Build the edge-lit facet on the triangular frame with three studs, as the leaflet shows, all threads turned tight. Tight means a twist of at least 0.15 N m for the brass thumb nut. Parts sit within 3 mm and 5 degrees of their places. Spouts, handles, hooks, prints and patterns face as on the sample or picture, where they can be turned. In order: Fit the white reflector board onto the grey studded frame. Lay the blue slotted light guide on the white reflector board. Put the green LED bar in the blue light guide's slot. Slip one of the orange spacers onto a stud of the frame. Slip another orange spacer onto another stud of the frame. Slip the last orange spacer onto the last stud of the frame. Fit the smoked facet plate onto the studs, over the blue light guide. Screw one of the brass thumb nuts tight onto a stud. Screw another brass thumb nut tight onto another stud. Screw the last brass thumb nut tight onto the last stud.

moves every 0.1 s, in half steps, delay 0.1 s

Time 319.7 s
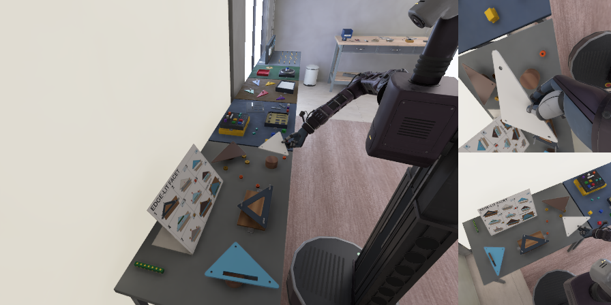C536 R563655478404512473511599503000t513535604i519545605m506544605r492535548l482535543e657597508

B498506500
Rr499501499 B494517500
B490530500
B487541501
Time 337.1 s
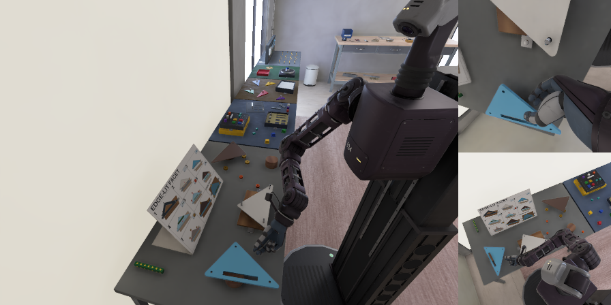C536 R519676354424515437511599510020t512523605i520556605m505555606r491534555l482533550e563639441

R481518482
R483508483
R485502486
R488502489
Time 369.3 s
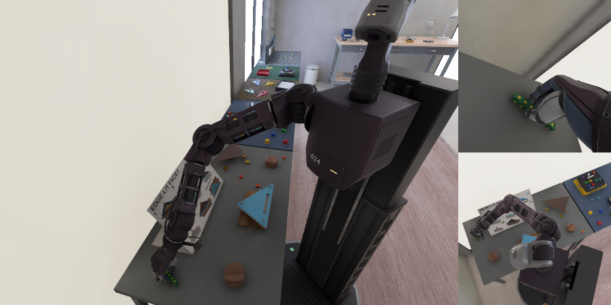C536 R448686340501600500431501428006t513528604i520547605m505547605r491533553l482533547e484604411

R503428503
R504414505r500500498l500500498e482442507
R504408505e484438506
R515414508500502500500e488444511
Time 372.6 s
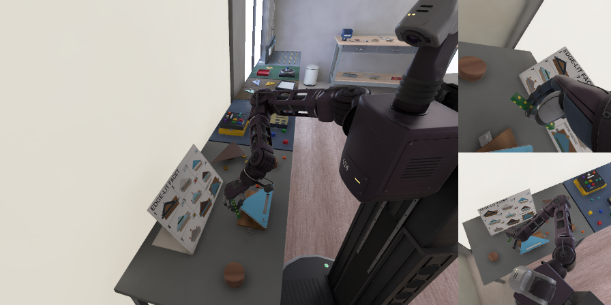C536 R504656384500600500402500480006t513528604i521546605m506547605r492535547l482536543e539592455

B488534423
B488532427
B489529431
B490526438
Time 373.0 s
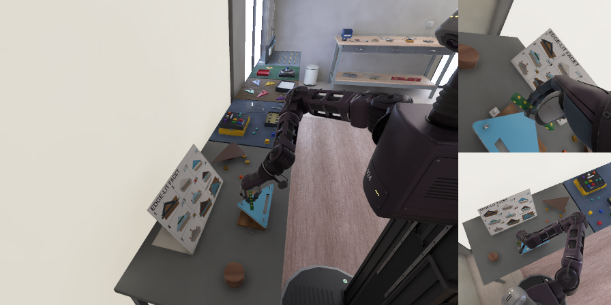C536 R518656392500600501400500503006t514528604i521546605m506546605r492536547l482536543e569592455

B491524444
B492521452
B493518460
B494514469
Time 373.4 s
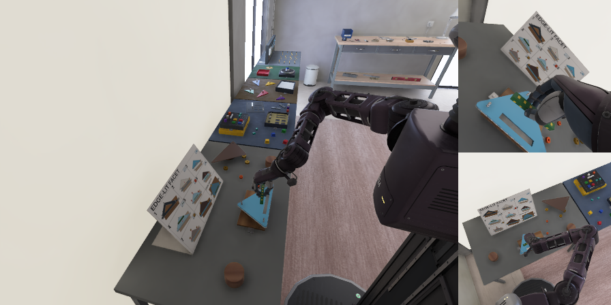C536 R528656398500600500402500521006t514528604i521546605m506546605r492536547l482536543e590591450

B496509479
B498504489
hold
hold
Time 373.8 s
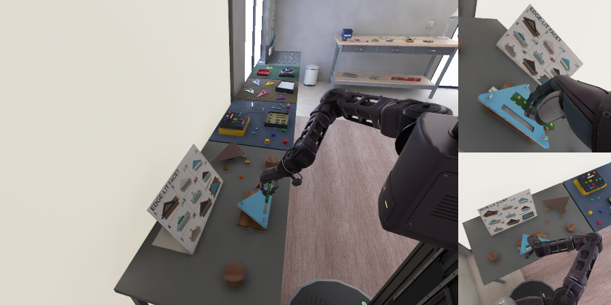C536 R533656399500600500404500527006t514528604i521546605m506546605r492536547l482536543e598591447

hold
hold
hold
hold
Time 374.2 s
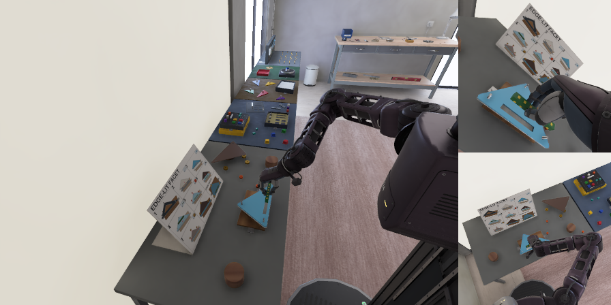C536 R533656399500600500404500527006t514528604i521546605m506546605r492536547l482536543e598591447

hold
R508514503
R512530505
R510548505
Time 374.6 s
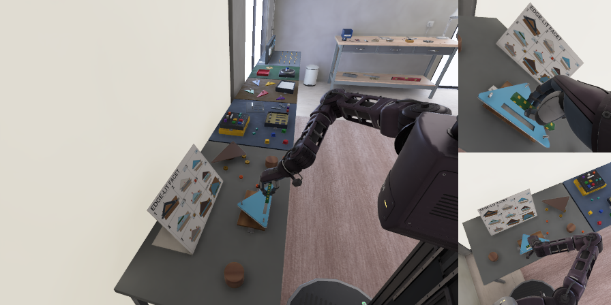C536 R534658399500600500404500527006t514528604i521546605m506546605r492536547l482536543e598592447

R505560503
R501554502
R501538502
R501520502
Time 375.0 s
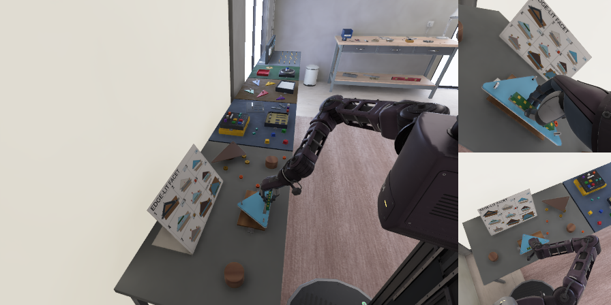C536 R534668400500600500404500527006t514528604i521546605m506546605r492536547l482536543e599598445

hold
hold
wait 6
R498504504
R497504505
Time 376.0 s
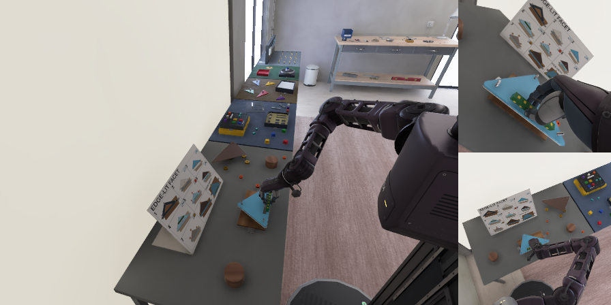C536 R535669400500600500404500527006t514528604i521546605m506546605r492536547l482536543e599599445

hold
hold
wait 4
R500504503500500494500
R494508505501500483500e448488487
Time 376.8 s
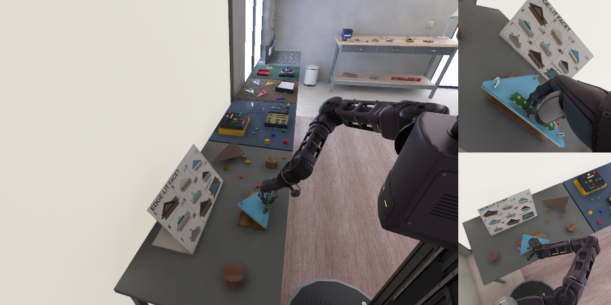C536 R534670400500600500404500527006t514528604i521546605m506546605r492536547l482536543e598599445

R490510506500500476500
R488510505500500473500
R491510505499500474500
R495510504500500484500
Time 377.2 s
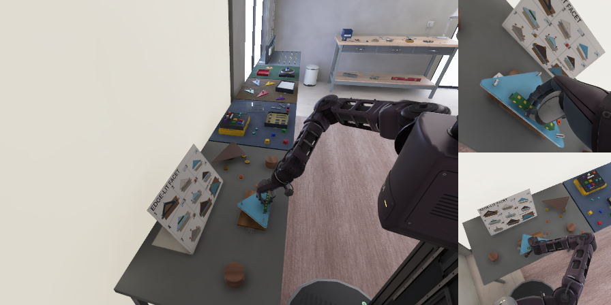C536 R533671401514599501405513527006t514528604i521546605m506546605r492536547l482536543e592596444

R498510501
R500508497
R500506497497500500500
R502504499494500502500
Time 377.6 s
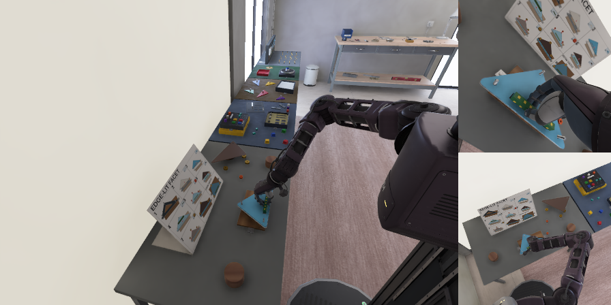C536 R532673401521598501406520527006t514528604i521546605m506546605r492536547l482536543e589596442

R501504502493500504500
R501504504497500508500
R501504504502500514500
R505504503506500522500
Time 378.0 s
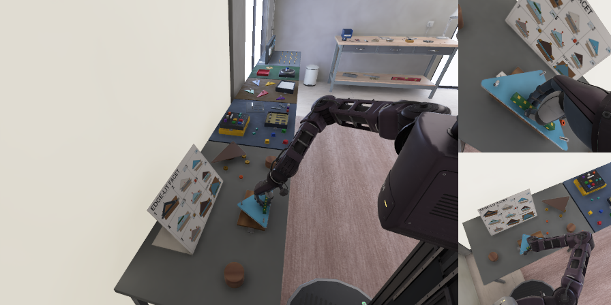C536 R532673400519598497405519527006t514528604i521546605m506546605r492536547l482536543e590597443

R508504501508500527500
R508504501507500526500
R508504501503500519500
hold
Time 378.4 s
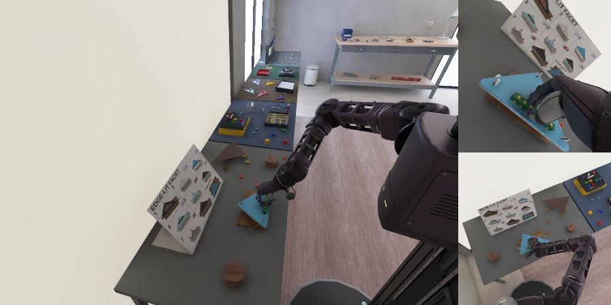C536 R532673400502600502404502527006t514528604i521546605m506546605r492536547l482536543e596601443

hold
R501504502501500502500
hold
hold
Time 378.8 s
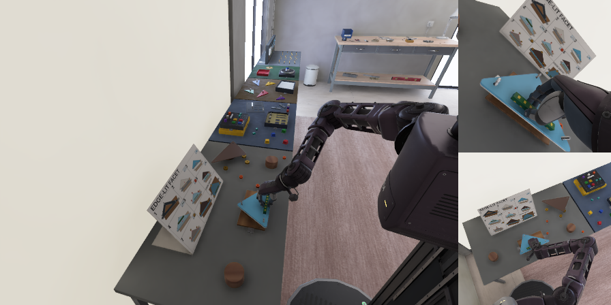C536 R532674400498600503404498527006t514528604i521546605m506546605r492536547l482536543e597602444

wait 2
Rt502516495i497491497m499493497
Rt500505499i499497499m500498499
Rt500499500i500501500m500501500
Rt500497500i501503500m500503500
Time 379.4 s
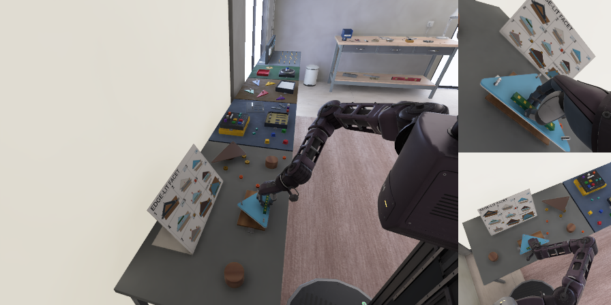C536 R532673400498600503404497527007t513527604i520547606m506547606r492536547l482536543e597602443

Rt500495500i500506500m500506500
Rt500492500i501510499m500510499r500499504l500500502
Rt499491500i499510499m499507499r500499503l500499503
Rt499492500i499505500m499504500r500498504l501498505
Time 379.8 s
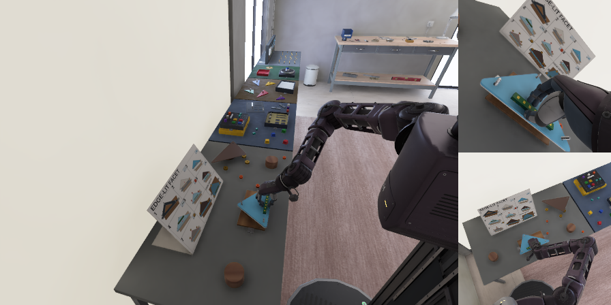C536 R532673400498600503404497527017t513524604i521553606m506553605r492536548l482536543e597602443

R500500503t499501500i499501500r500499504l500499503e472496492
R500486503499500498500t500504500i500499500r500499504
R500470503i500499500r500500503l500500501
R503452503496500498500m500499500l501499503
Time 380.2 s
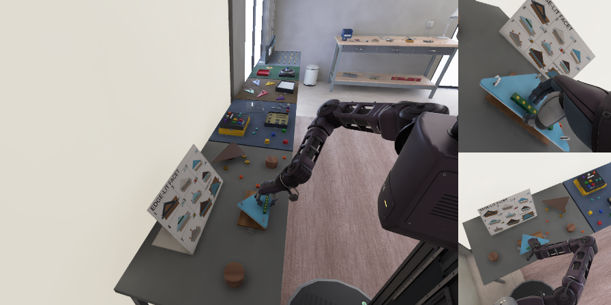C536 R532672400499600503404498527025t512519604i520557605m505557605r492534553l482534547e596600444

R503444503496500498500
R501452502
R501470502499500498500
R501488502
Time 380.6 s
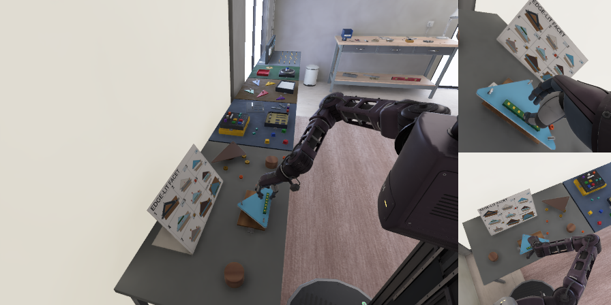C536 R533662400500600501404499527023t513522604i520557605m505556605r492534555l482533550e598595446

R500498503
hold
hold
hold
R500502521500498500500t500496500i500504500m500505500
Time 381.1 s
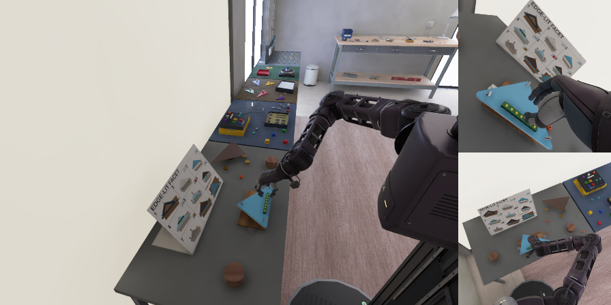C536 R532660400500600500404500527023t513522604i520557605m505556605r492534555l482533550e598594446

R499502541
R497502572500496500500e512472511
R495502597500494500500
R494502614498494501500
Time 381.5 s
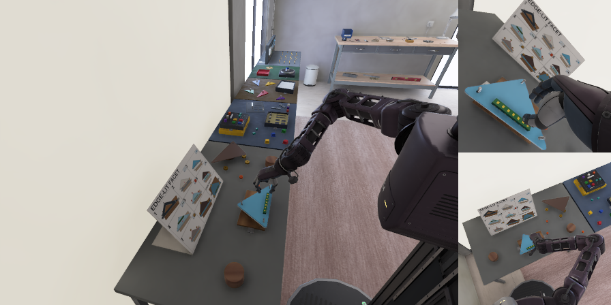C536 R532660408500600501403500526030t513518604i520560605m505561605r492534555l482533550e602591448

R494506617498494501500
R494520612500494500500
R493536602500494500500
R495560573
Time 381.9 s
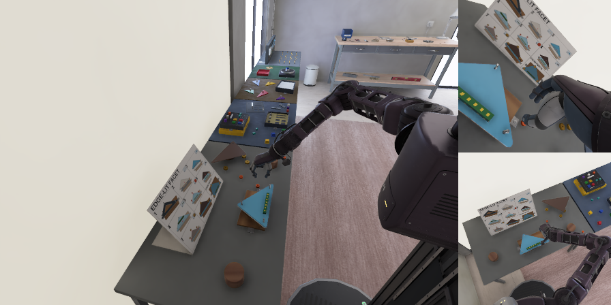C536 R530661430500600500402500521031t513518604i520561605m505561605r492534555l482533550e610586451

R496572544500498500500
R501566520
R501544507
R501522502
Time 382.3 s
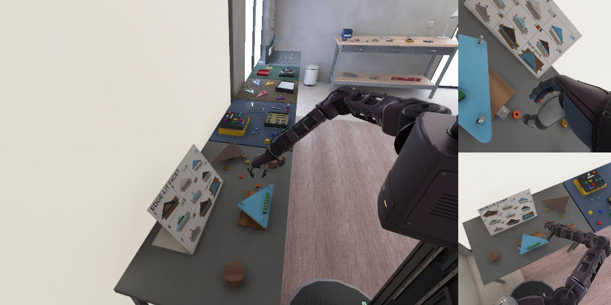C536 R529674441500600500402500519031t513518604i520561605m505561605r492534555l482533550e607591449

R501510502
hold
hold
hold
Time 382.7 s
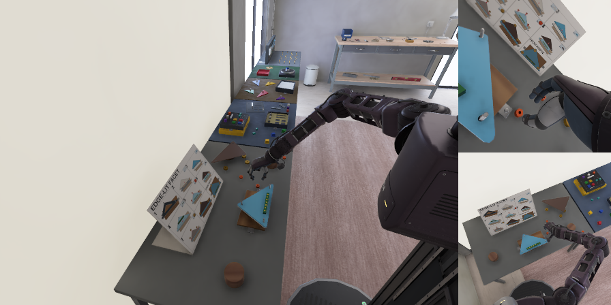C536 R530676441500600500402500519031t513518604i520561605m505561605r492534555l482533550e606593449

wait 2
R501514502e483504496
R503528503e482508495
R501538502500498500500e482520492
R501540502e484524490
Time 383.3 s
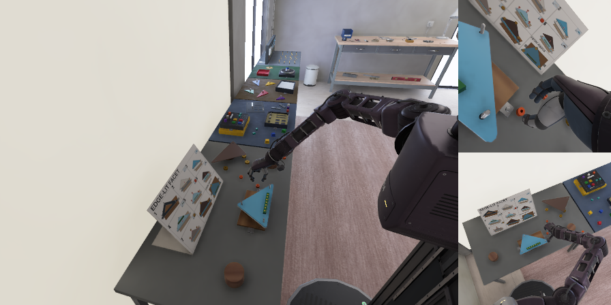C536 R530679441500600500402500519031t513518604i520561605m505561605r492534555l482533550e605593448

R501536502
R501528502
R500522503
R500518503
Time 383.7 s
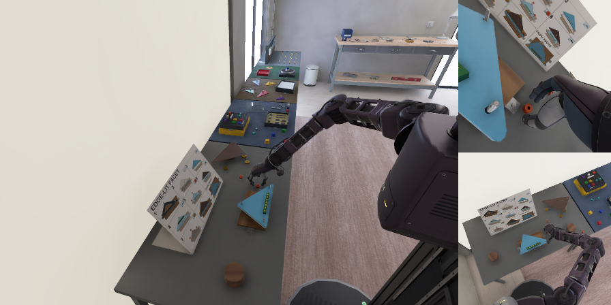C536 R530686441500600500402500519031t513518604i520561605m505561605r492534555l482533550e603598447

R501514504
R501508502
hold
hold
hold
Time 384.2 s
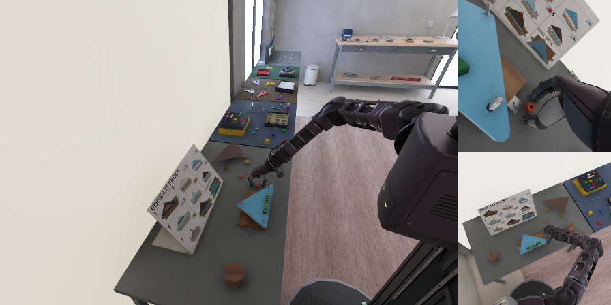C536 R530687441500600500402500519031t513518604i520561605m505561605r492534555l482533550e603599446

Rt500504500i500495500m500495500
hold
Rt500504500i500495500m500495500
Rt500504500i500495500m500494500
Ri500495500m500495500
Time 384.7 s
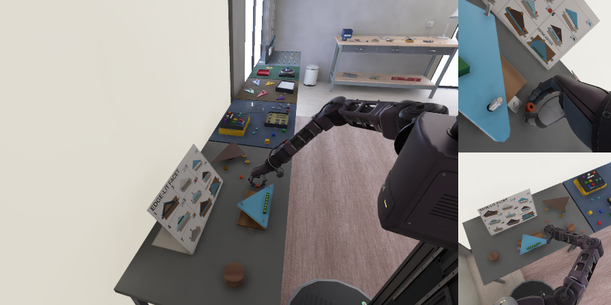C536 R530687441500600500402500519022t513521604i520556605m505557605r492534555l482533550e603599446

Rt500503500i500495500m500494500
Rt500503500i500495500m500494500
Rt500503500i500495500m500494500
Rt500499500m500494500
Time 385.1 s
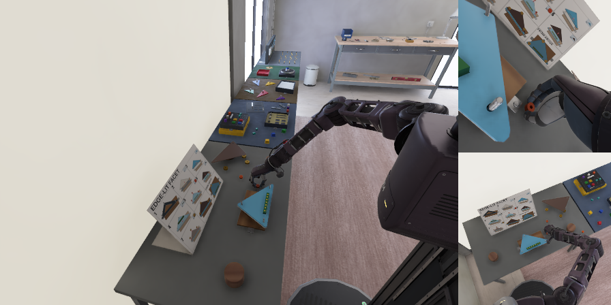C536 R530687441500600500402500519013t513524604i520551605m505550606r492534555l482533550e603599446

Rt500503499i499498499m500498499
Rt501510497i499497498m499497497r500500499l500500498
Rt501517495i499495498m499496497r500500497
R501494502i499494498m499495497
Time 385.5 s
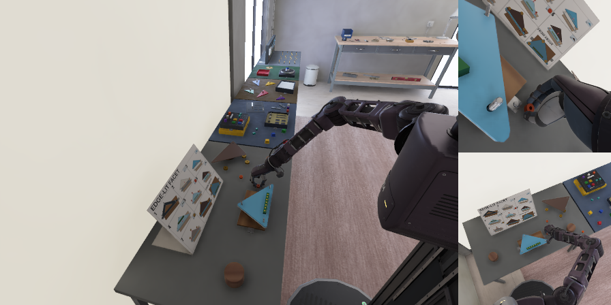C536 R530687441500600500402500519011t513524604i520548605m505547605r492534555l482533550e603599446

R501478502i498493498m500494497l500500498
R500454503t500512496i498492497m500493496r500500498
R501432504r500500498l501500498
R501416502m500493497r500500498l501500498
